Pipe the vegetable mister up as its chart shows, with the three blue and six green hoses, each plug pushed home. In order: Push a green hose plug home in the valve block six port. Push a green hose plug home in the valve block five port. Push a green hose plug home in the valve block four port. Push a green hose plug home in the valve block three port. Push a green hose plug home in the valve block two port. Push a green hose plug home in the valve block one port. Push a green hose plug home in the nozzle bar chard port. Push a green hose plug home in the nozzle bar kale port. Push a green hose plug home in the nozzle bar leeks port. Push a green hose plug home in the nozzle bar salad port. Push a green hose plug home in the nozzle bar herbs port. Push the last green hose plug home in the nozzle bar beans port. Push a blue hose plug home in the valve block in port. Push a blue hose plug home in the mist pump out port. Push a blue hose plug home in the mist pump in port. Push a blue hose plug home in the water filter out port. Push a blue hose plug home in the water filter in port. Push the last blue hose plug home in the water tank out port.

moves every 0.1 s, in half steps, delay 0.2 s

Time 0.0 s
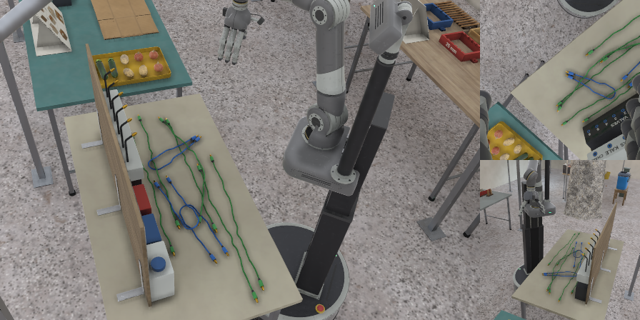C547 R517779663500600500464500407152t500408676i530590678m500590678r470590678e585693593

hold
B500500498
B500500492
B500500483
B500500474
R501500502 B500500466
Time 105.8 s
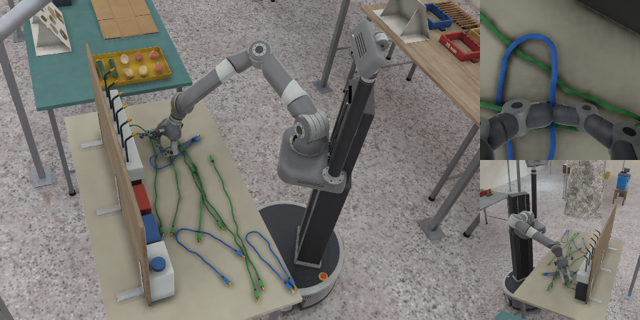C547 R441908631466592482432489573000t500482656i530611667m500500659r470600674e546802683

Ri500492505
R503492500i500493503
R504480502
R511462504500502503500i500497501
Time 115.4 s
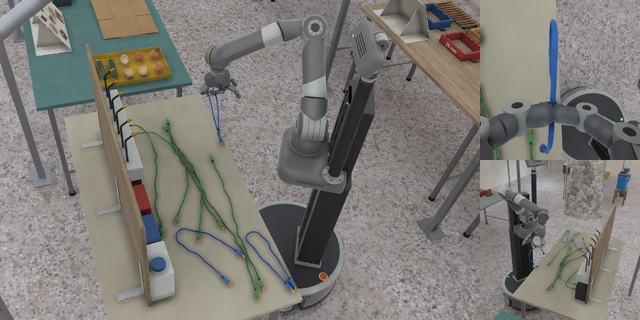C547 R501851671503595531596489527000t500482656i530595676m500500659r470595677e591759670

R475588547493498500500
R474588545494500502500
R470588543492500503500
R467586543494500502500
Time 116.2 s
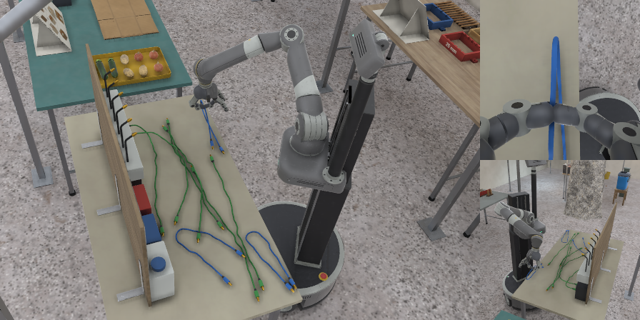C547 R489890691503598520596491527000t500482656i530595676m500500659r470595677e577786691

R457552513500498503500
R458542507
R460538503
R463536501
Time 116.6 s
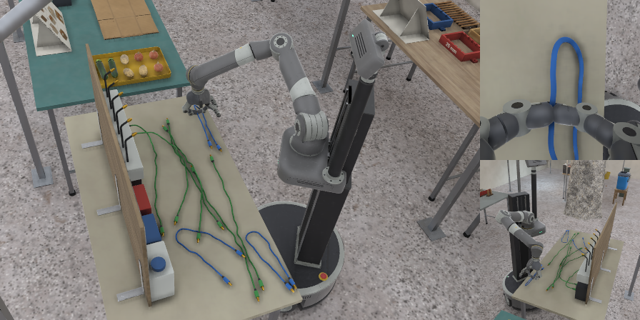C547 R480905696503598518596492528000t500483656i530595676m500500659r470595677e569800694

R470526500
R481518502m500475479
R491510502t500512494i500508496m500485487r500504498
Rt500501499i500517491m500506497r500506497
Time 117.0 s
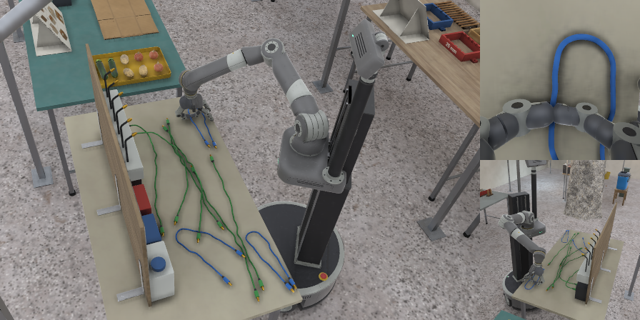C547 R472912696503598518596492528000t500483656i530595676m500500659r470598675e561806694

Rt500493502i500522487m500521501r500514491
Rt500490502i500519487m500523501r500514491
Rt500490502i500514489m500519501r500513491
R500498500500500503500t500495501m500508501r500513490
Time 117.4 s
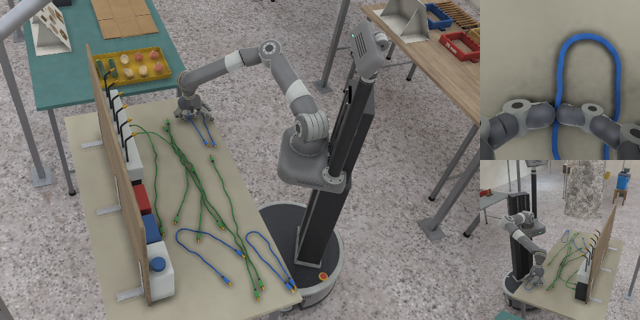C547 R471913697504598519596491528003t500482656i530610668m500509658r470607670e559807693

Rt500499500i500505496m500501500r500508493
Rm500498500
hold
hold
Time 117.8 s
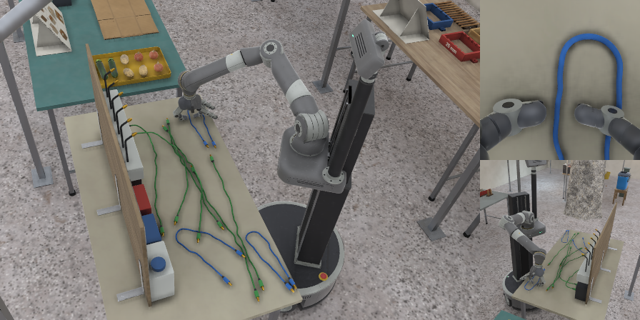C547 R471913697502598518596493528028t500474658i530624657m500525660r470623658e560807694

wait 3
R499498498
R501486494
R500472490e506484498
R502452483e506474495
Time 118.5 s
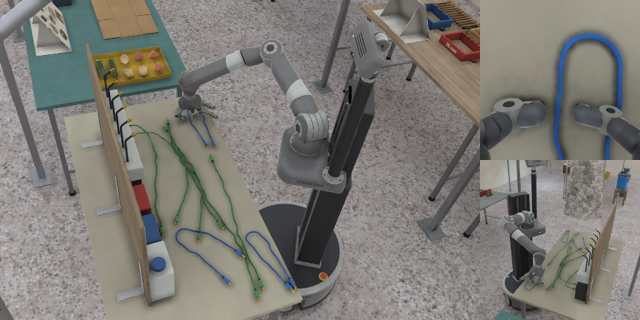C547 R471913696502598518596493528026t500474658i530625657m500524660r470624657e560807694

R503438480e508464491
R501444482
R500464487
R500484493
